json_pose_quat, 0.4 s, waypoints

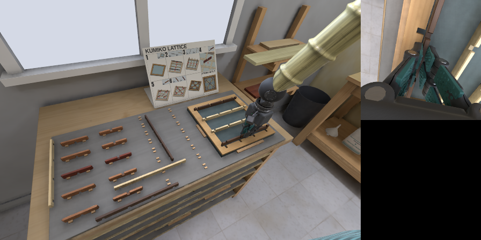R 474 -424 67, 0 0 -100, 99 -13 0, 7. Base. Camera 268 131 621, 54 -43 -72, -55 -83 8
{"arm": {"position": [0.474, -0.424, 0.067], "rotation": [0.001, 0.752, 0.659, -0.001], "gripper": 0.007}, "base": [0.000, 0.000, 0.000]}

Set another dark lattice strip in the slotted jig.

{"arm": {"position": [0.474, -0.425, 0.058], "rotation": [0.002, 0.752, 0.659, -0.001], "gripper": 0.000}, "base": [0.000, 0.000, -0.001]}
